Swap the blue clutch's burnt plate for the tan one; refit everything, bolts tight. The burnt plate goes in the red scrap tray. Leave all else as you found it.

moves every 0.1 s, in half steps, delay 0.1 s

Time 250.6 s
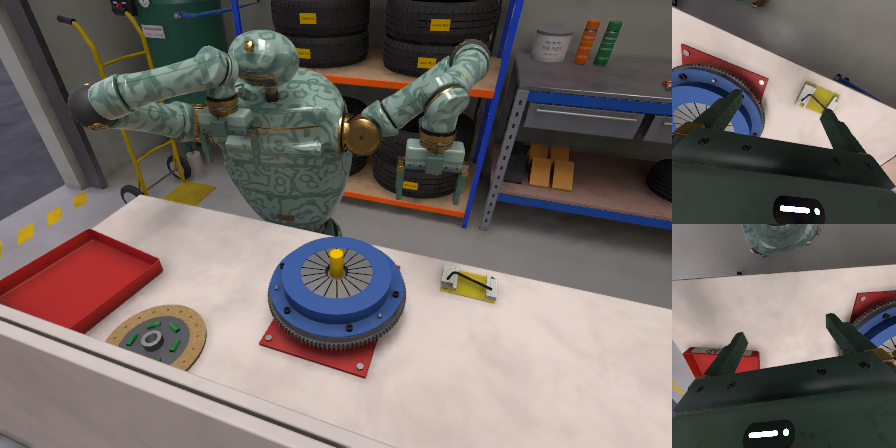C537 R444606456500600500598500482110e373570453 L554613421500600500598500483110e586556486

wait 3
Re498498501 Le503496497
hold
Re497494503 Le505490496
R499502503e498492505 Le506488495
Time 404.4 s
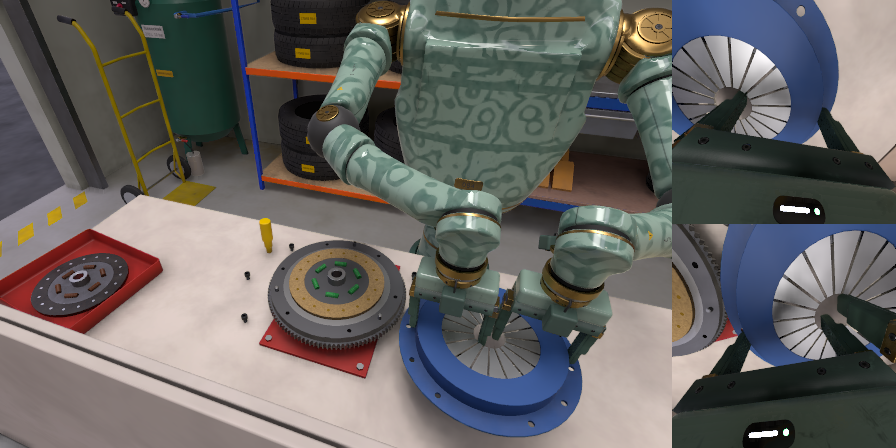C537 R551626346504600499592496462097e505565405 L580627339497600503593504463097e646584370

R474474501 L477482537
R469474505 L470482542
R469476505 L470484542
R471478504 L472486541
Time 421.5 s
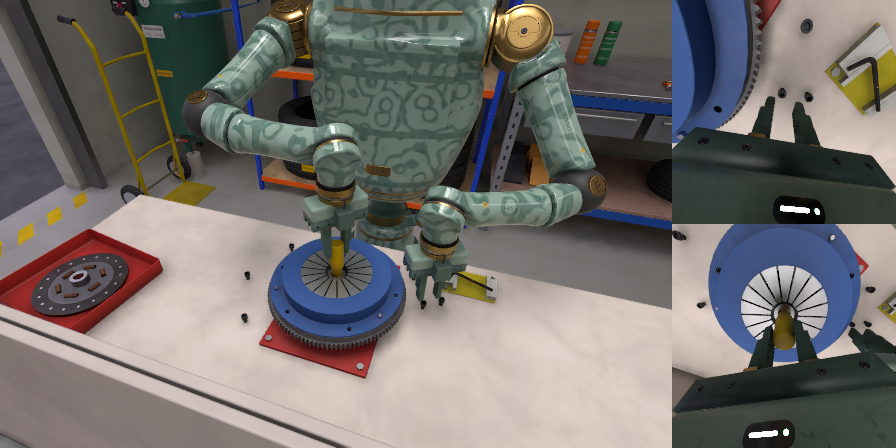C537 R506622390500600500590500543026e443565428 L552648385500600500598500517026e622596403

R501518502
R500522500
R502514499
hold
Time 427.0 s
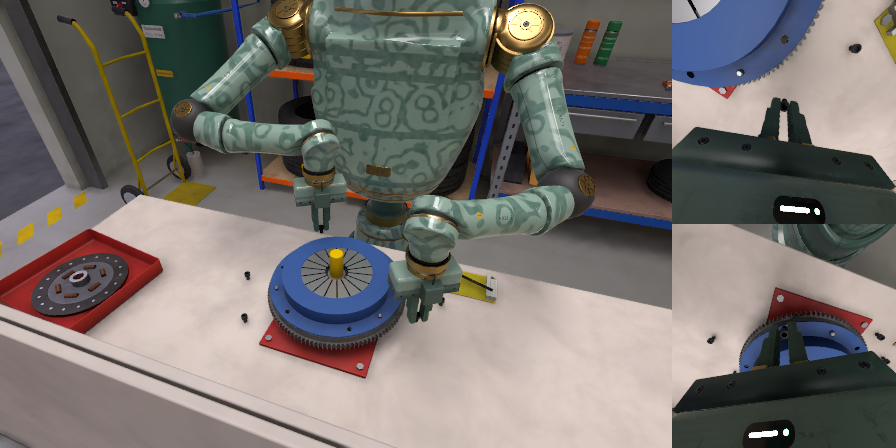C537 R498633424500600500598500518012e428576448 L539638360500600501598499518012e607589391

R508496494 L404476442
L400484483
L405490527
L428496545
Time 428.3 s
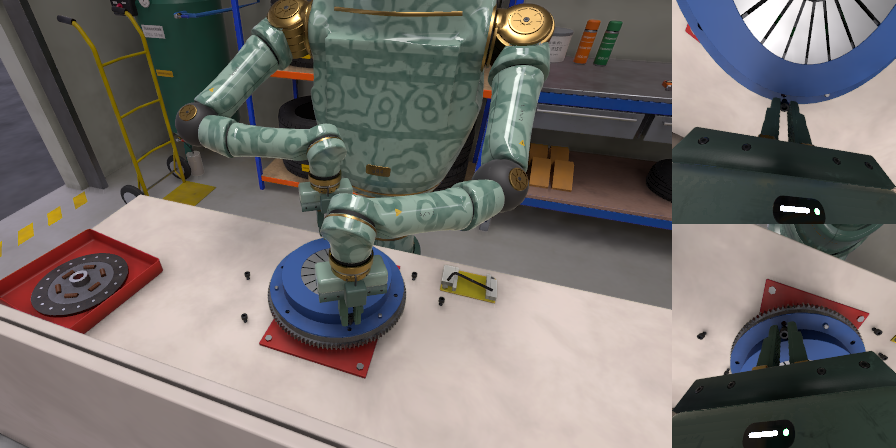C537 R500635421500600500598500518012e431578445 L510636359500600500598500518012e576584389

R500518500 L501520502
R498518501 L503518501
R501512502 L502512499
hold
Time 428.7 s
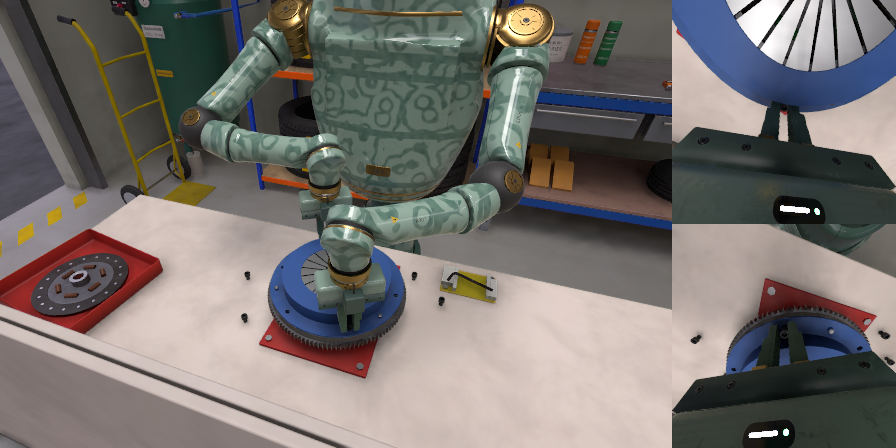C537 R500640421500600500598500518012e432580447 L510641360500600500598500518012e575586391

hold
R500502500500500500512 L501502502500500500512
hold
R500502500 L500500500
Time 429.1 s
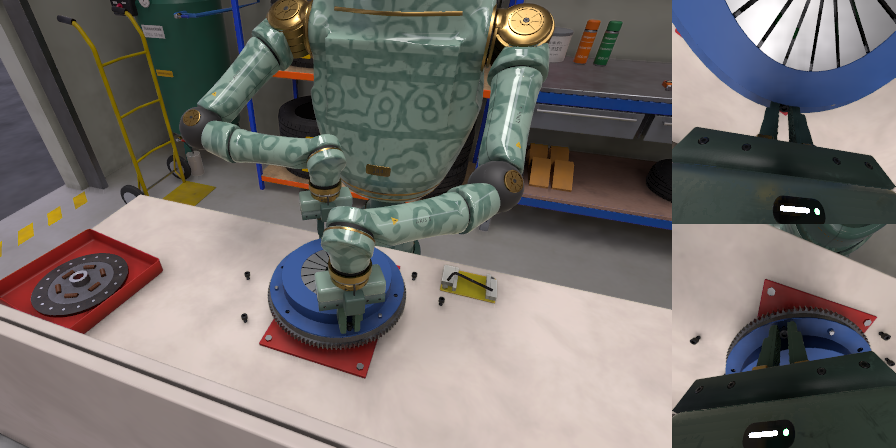C537 R500640421500600500598500518022e432580447 L510641360500600500598500518024e575586391

hold
R499498503500498500500 L501498497500504500500
R498498514500484500500 L502498486500518500500
R496496526500462500500 L504496474500538500500
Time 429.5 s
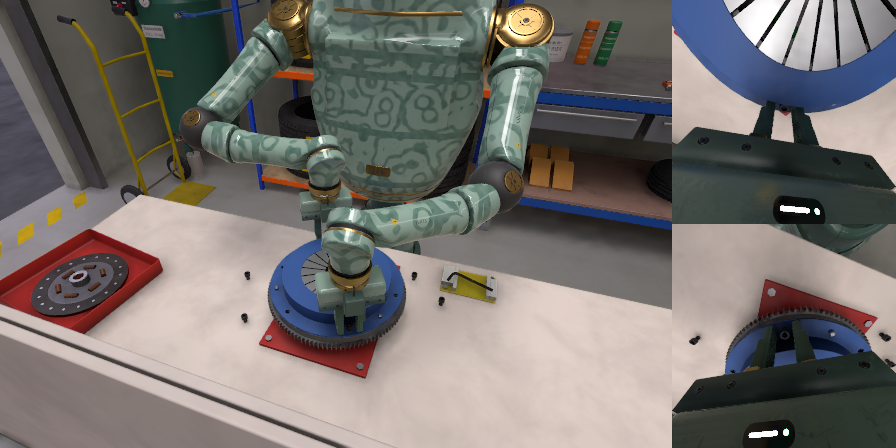C537 R500640421500600500598500520024e432580447 L510642359500600500599500515024e575586391

R495496533500428500500 L506496469500570500500
R497498532500402500476 L504496470500598500476
R502500525500388500500 L498498477502612499500
R510500517500386500500e505504498 L493498484502616499500
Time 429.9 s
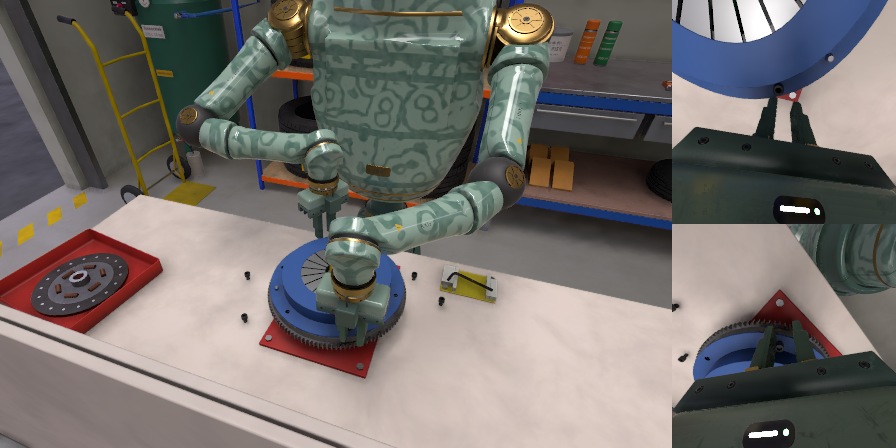C537 R499640428500600500572500570010e429580449 L511641353500600500592500460004e574583389

R512498508500386500500e509504491 L489498494500614500500
R513498501500392500500e510500487 L489498500500608500500
R508500494498418501500e508496488 L492498508500582500500
R504500489500446500500e507498490 L496500511500554500500
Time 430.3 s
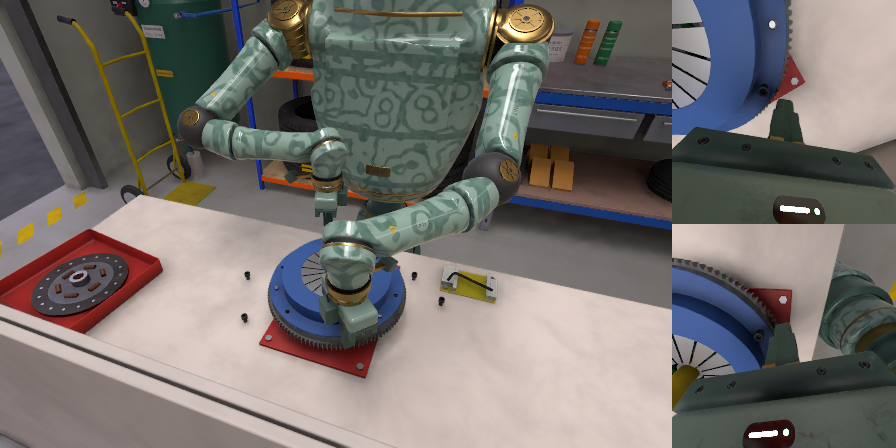C537 R501640429500600500500500600000e430580448 L508641352500600501535501406000e571580388

R503500492500472500500 L500500509500528500500
hold
L501500502
hold
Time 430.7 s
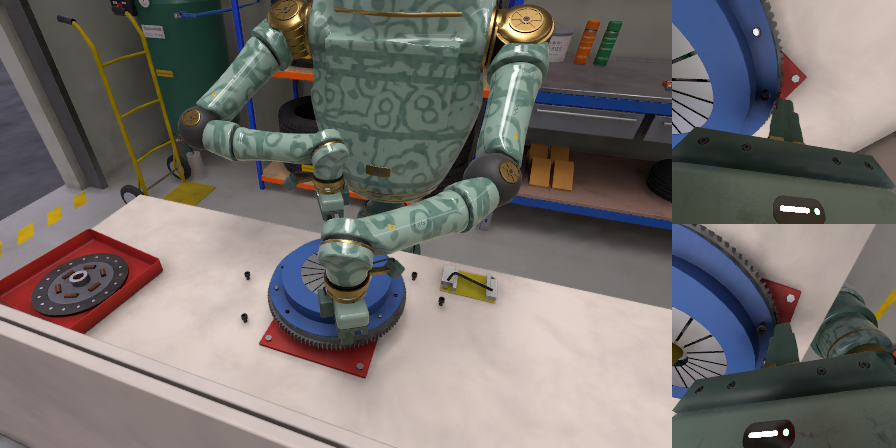C537 R502640427500600500482500598000e431580446 L508641353500600501517501402000e571580388

hold
hold
R474500496 L525502506
R457502491 L543502514
R477502482 L524502520
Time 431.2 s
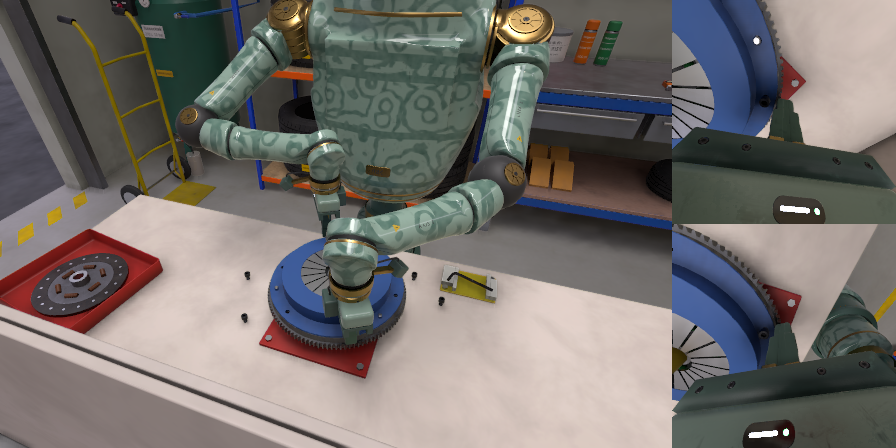C537 R498640427500600500483500598000e430579448 L511642354500600500518500402000e573581388

R510500478 L488500523
R536500488 L462500513499502498500
R541500504 L456500500
R504498509 L496498495
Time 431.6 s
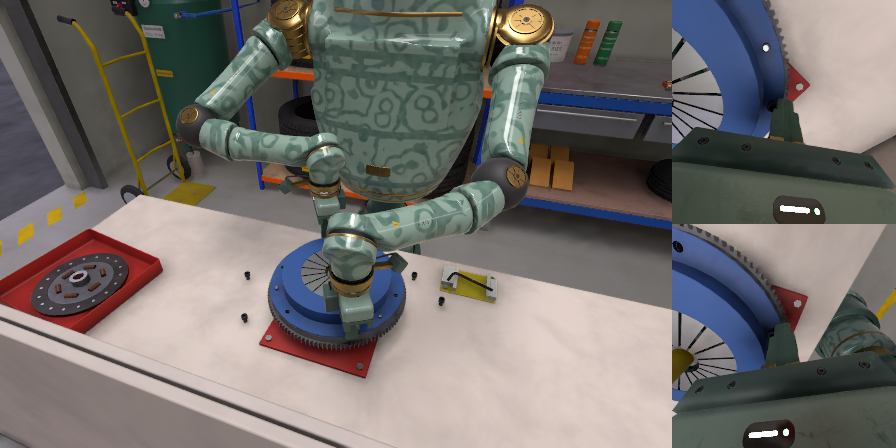C537 R501640425500600501483499598000e430579447 L509642356501600499517499402000e575583388

R458498510 L541498495
R467498499 L539498504
R507498486 L497500519
R536500488 L463500510
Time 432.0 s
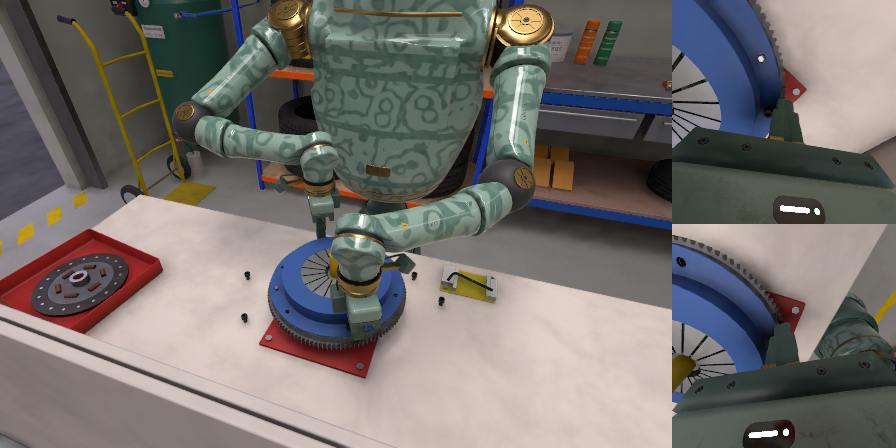C537 R497640425500600500483500598000e428578449 L513642356500600500517500401000e578583388

R540500502 L453500499
R501500508 L493500494
R457500511 L541500495
R467498499 L537498503
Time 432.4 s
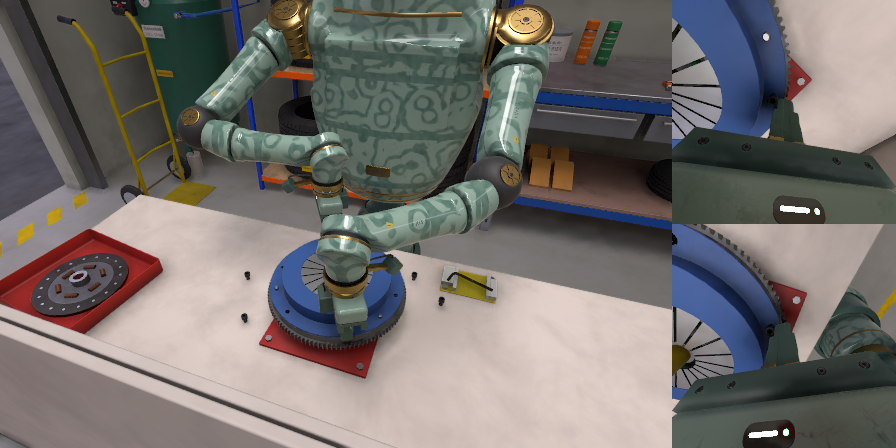C537 R499640425500600500483500598000e431579446 L510642355501600500517500401000e572582389

R507498486 L497498517
R536500488 L463500510
R540500502 L455500498
R501500508 L493500494501500502500
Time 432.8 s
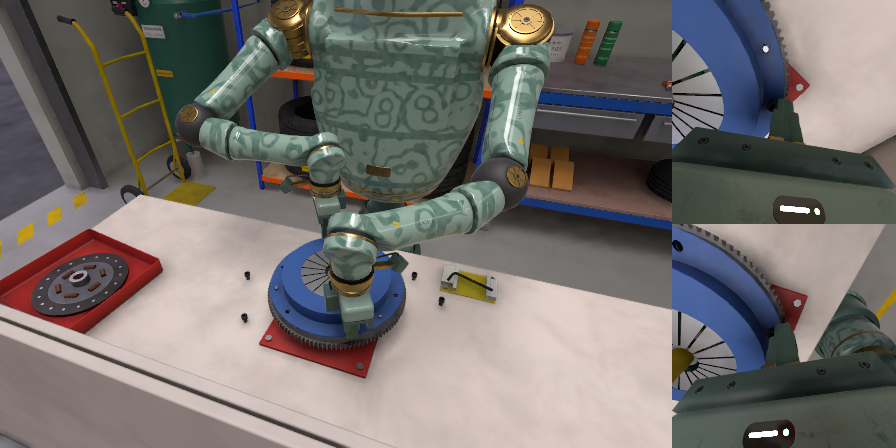C537 R501640425500600501483499598000e430578446 L509642356501600499517499401000e575583388

R458500510e467496539 L541500495
R467500499 L537498503
R505500487 L497498517
R537500490 L461500511
